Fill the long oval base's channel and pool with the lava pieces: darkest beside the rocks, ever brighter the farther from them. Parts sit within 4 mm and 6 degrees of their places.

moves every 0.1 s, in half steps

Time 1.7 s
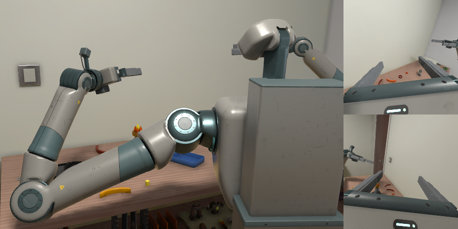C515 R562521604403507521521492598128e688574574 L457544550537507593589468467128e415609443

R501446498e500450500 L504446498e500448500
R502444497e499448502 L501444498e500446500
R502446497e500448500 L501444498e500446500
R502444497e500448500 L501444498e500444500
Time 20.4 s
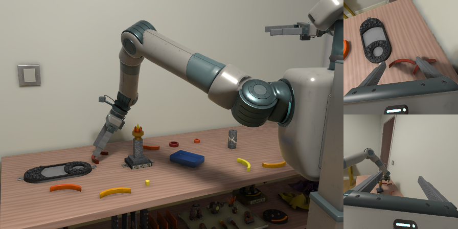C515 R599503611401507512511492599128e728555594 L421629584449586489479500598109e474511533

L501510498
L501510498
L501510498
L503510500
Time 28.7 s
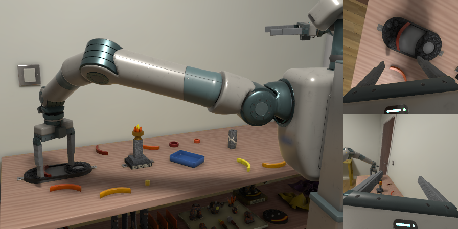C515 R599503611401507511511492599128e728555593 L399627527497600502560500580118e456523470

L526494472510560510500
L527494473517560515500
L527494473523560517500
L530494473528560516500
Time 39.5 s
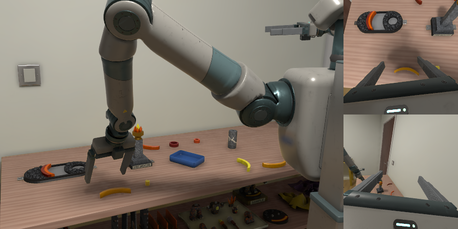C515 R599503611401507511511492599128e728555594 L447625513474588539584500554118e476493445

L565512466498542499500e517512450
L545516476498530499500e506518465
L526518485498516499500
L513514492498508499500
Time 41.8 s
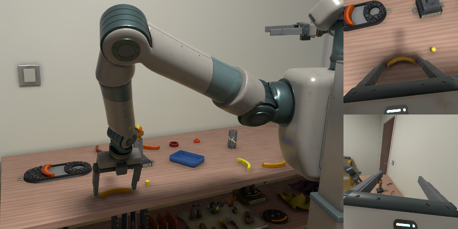C515 R599503611401507512511492599128e728555594 L454635508482589542592500538118e475506431

hold
hold
hold
hold
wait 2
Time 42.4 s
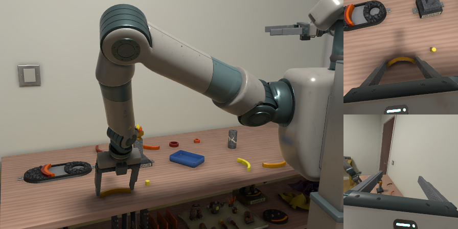C515 R599503611401507512511492599128e728555594 L454635508482589542592500538103e475505431

L504498498502500501492
hold
hold
L501498498
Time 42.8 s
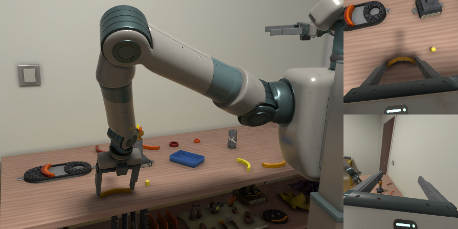C515 R599503611401507511511492599128e728555594 L454635508482589543592500538103e476506430

hold
hold
hold
L501478498
L499460502500498500500
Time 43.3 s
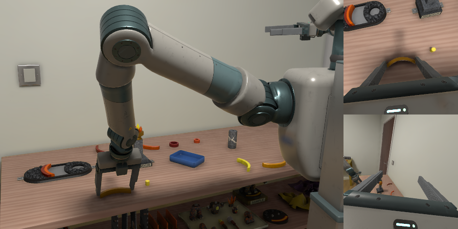C515 R598503611401507512511492599128e728555594 L454634508482589543592500538103e476505430

L486448509500488500500
L465452521500474500500
L437462535500456500500
L416472547500442500500
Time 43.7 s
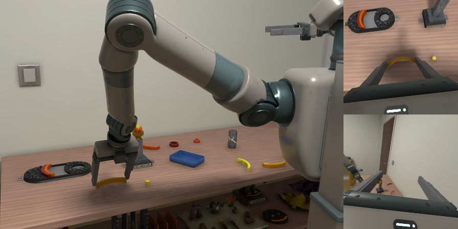C515 R599503611401507512511492599128e728555594 L448626511477589539586500551103e477498435

L406482553502434501500
L402490555502430501500
L402494555500430503500
L404494556500430503500
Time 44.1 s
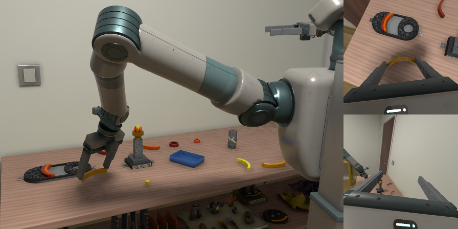C515 R598503611401507512511492599128e728555594 L431624521463589526558500582103e469507441

L404496556500430503500
L404496556500430503500
L405496554500432503500
L405496554500432503500
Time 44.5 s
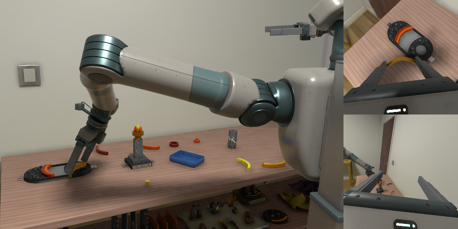C515 R599503611401507512511492599128e728555594 L413624532455589508518500598103e459523453

L405498554500432503500
L409498552500432503500
L418500547500438503500
L429504539500446503500
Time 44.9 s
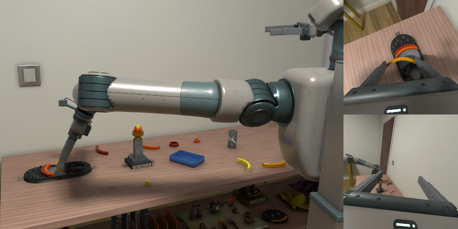C515 R598503611401507512511492599128e728555593 L397624542456589489477500597103e452547469

L447512528499458504500
L464518518499472504500
L480514510499484504500
L492508504
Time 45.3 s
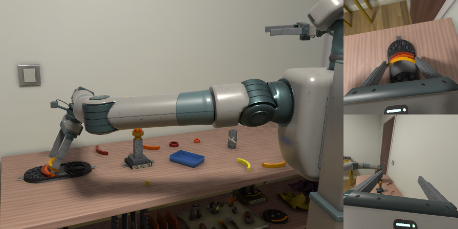C515 R598503611401507512511492599128e728555593 L389627546459589480457500590103e451562481

L497502500
hold
hold
hold
hold
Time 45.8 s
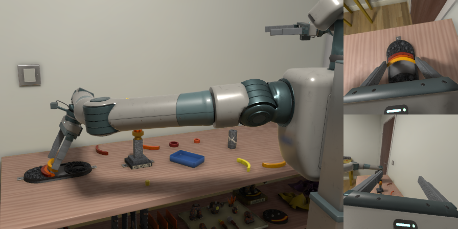C515 R599503611401507512511492599128e728555593 L389628546458589480456500590103e452563482

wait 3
L503498500
L503502500
L503506500
L501508498
L501510498
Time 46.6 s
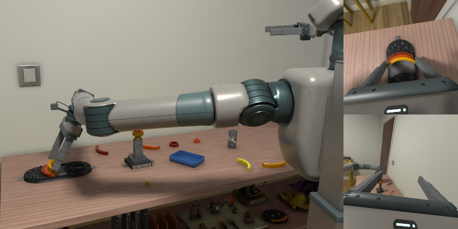C515 R599503611401507511511492599128e728555593 L389629546458589480456500590103e452564482

L502510497
L504510498
L502510497
L501510498
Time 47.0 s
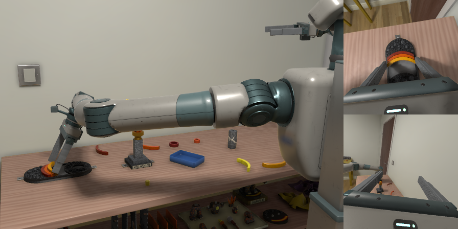C515 R599503611401507511511492599128e728555593 L389632546458589480456500590103e452565482

L500508497
L500504497
hold
L501498498
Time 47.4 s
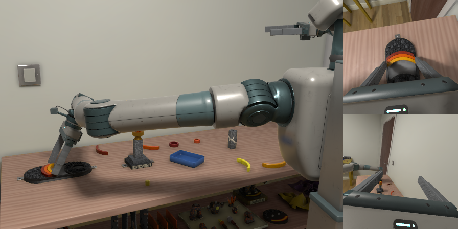C515 R599503611401507512511492599128e728555593 L388633546458589480456500590103e452565482

hold
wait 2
L501498498500500500510
L501498498500500500509
L501496498
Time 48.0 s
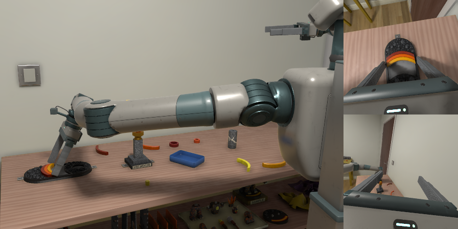C515 R599503611401507512511492599128e728555593 L388633546458589480456500590113e452565483

L504484498
L504470501
L513460517
L523458537499496502500
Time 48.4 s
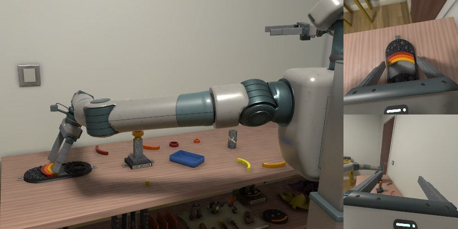C515 R599503611401507511511492599128e728555593 L389630547458589480456500590112e452565483

L540468564499494502500
L552478585499492504506
L558486597499492504500
L560492601498492506500
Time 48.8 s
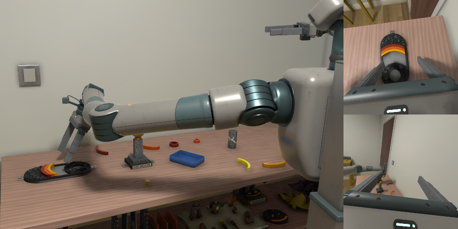C515 R599503611401507512511492599128e728555593 L396626561458588478452500588118e454572496

L560494601496492505500e529524616
L560496601496490505500e530500614
L559494603498490503500e535488615
L560496601499492504500e537484612
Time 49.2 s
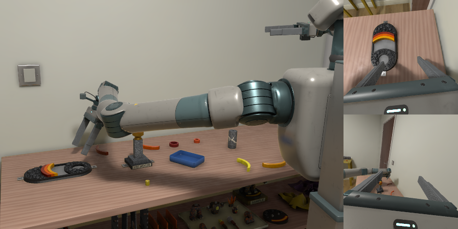C515 R599503611401507512511492599128e728555593 L407625579458586473447500585118e459574515

L560496601499492504500e544482612
L558498600499492504500e551480612
L552498591499492504500e555480608
L545500578
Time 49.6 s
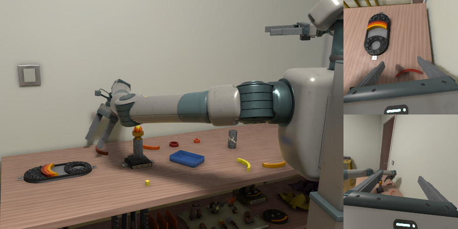C515 R599503611401507512511492599128e728555593 L417626597457585470443500582118e467570535

L536508556499496502500
L526516539
L515516521
L508512509502500501500
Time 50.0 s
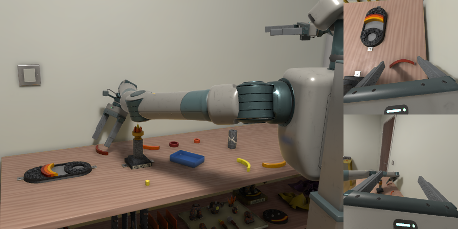C515 R599503611401507512511492599128e728555593 L421628606457585468441501581118e474570545

hold
hold
L501498498
hold
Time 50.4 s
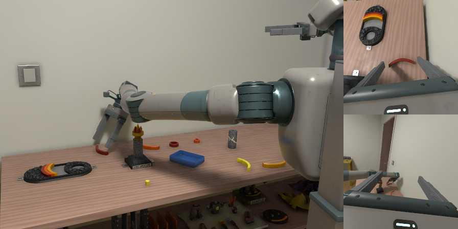C515 R599503611401507512511492599128e728555593 L422629606457585469441500581118e474571545

hold
hold
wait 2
L501508496
L501518496
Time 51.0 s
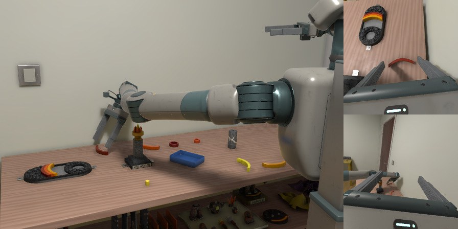C515 R599503611401507512511492599128e728555593 L422630606457585469441500581118e474571545

L501524496
L502522497
L502516497
L502510497
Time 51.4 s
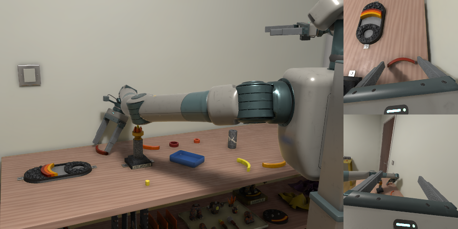C515 R599503611401507512511492599128e728555593 L421634606457585469441500581118e475573545

hold
L501500498
hold
L504498498500500500480
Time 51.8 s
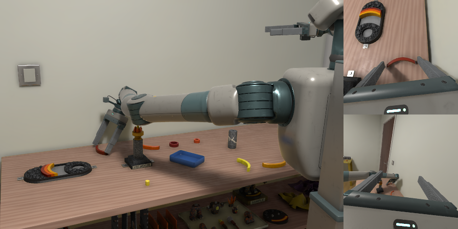C515 R599503611401507511511492599128e728555593 L421635606457585469441500581118e475573545

hold
hold
hold
L501498498499500502493
hold
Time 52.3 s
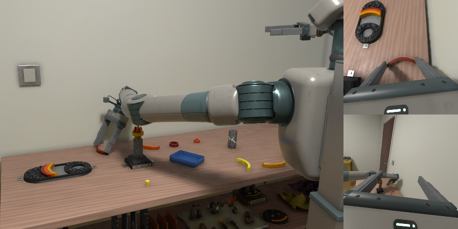C515 R599503611401507511511492599128e728555593 L421635606457585469441500581103e475573545

hold
hold
L502478497
L500460493
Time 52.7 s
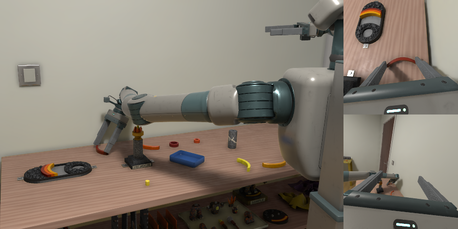C515 R599503611401507512511492599128e728555593 L421634606456584468441500581103e475573545

L494448478501502498500
L485452457501504498500
L473462425500506500500
L462472403500508500500
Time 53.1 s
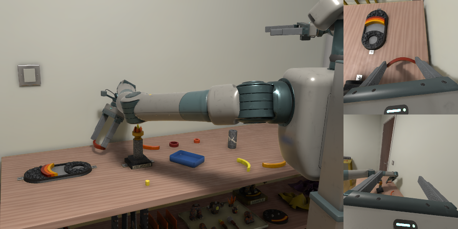C515 R599503611401507511511492599128e728555593 L419626600456584470443500582103e468570537

L457482389500510500500
L457488386498510499500
L457492386498510499500
L457496386498510499500
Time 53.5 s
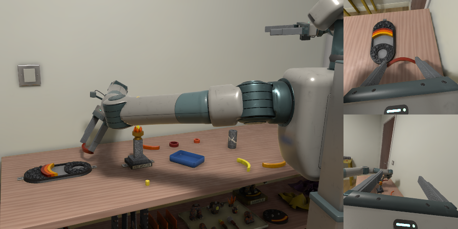C515 R598503611401507511511492599128e728555593 L411624580454584473449500586103e458568515

L457498386500510500500
L457498389500508500500
L462498400500508500500
L467502413500508500500
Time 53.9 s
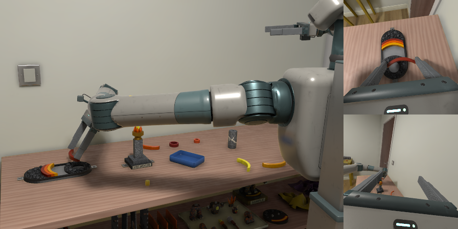C515 R599503611401507511511492599128e728555593 L403625561452584475454500589103e452563494

L476510435
L484516454500504500500
L492516474
L498510486
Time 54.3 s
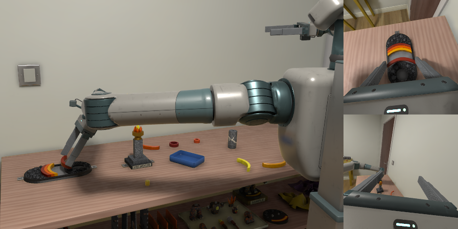C515 R599503611401507512511492599128e728555593 L399627551451584477457500590103e451560485

L501504496
L502500497
hold
hold
hold
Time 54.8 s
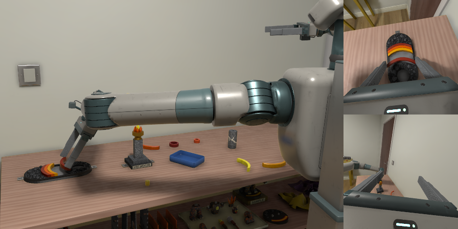C515 R599503611401507511511492599128e728555593 L399628551451584477457500590103e451560484

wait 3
L503498500
L503500500
L503504500
L501508498
L501510498
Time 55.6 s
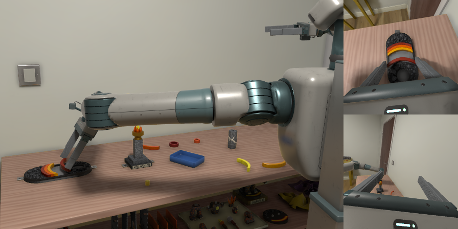C515 R599503611401507512511492599128e728555593 L399630551451584477457500590103e451560484

L501510498
L503510500
L503510500
L506510499
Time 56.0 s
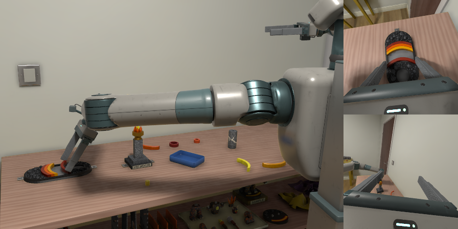C515 R599503611401507512511492599128e728555593 L399632551451584477457500590103e451561485

L504508498
L504504498
hold
hold
L503498500501500498510
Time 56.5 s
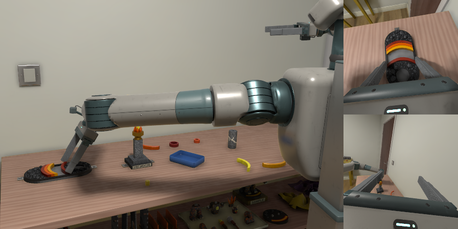C515 R599503611401507511511492599128e728555593 L399633551451584477457500590103e451561485

L503498500501500498509
hold
hold
L502490497
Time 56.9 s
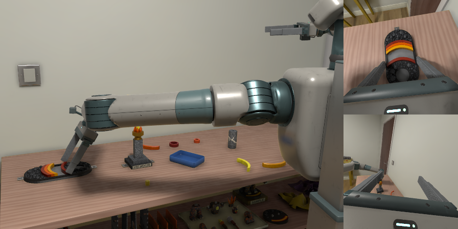C515 R599503611401507512511492599128e728555593 L399633551452584477457500590112e451561485

L502476497
L508464506501506498500
L520460517501518496500
L537464537503534490500
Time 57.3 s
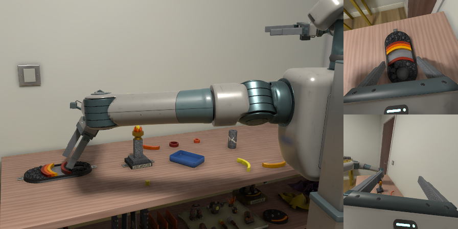C515 R599503611401507511511492599128e728555593 L401628553452585480463500593112e451560484

L554472555505548484500
L565480567505558479506
L569490571505564476500
L573496573502566477500
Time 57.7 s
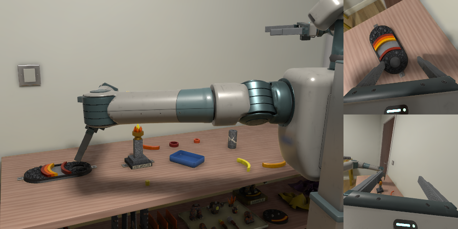C515 R599503611401507511511492599128e728555593 L411625563458591496492500600118e451558482

L573498573501566476500
L576500576496566475500
L574500575495566476500
L577500574491566478500
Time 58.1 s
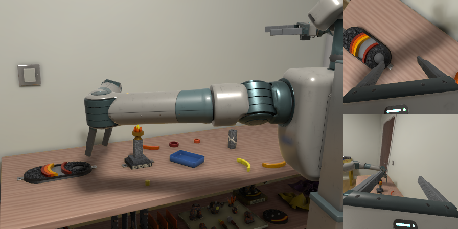C515 R599503611401507512511492599128e728555593 L425626579475596510538500593118e451560486

L575500573490566480500e508520570
L579500571487568481500
L582498568487566481500
L587500561483566483500
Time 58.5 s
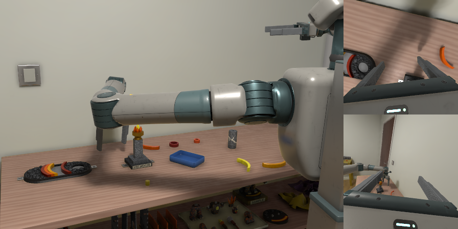C515 R599503611401507512511492599128e728555593 L439626591492599508572500569118e453563499

L585500557482566484500
L583498556481566489500
L581496555480566490500
L580496554479566492500
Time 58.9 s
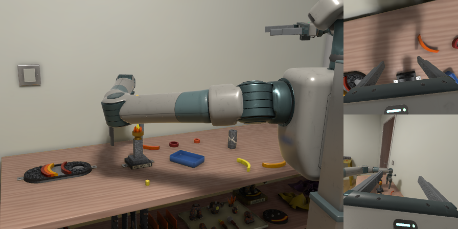C515 R599503611401507512511492599128e728555593 L454626602501600498594500534118e458567516

L575494553478566493500
L572494553478566496500
L570494557477566501500
L565496557479562502500e567480611
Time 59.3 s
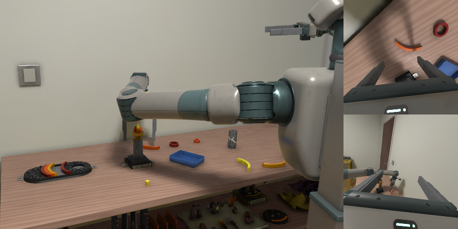C515 R599503611401507512511492599128e728555593 L466626612499599483600500494118e467567536

L557498554480556503500e566474599
L544504545485544504500e556468579
L533512532489532504500e546482559
L520516520495520504500e532494538
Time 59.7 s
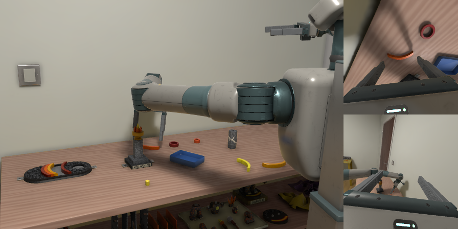C515 R599503611401507512511492599128e728555593 L474628620492596475595500468118e477563550

L511514508497512500500
hold
hold
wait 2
L501498498
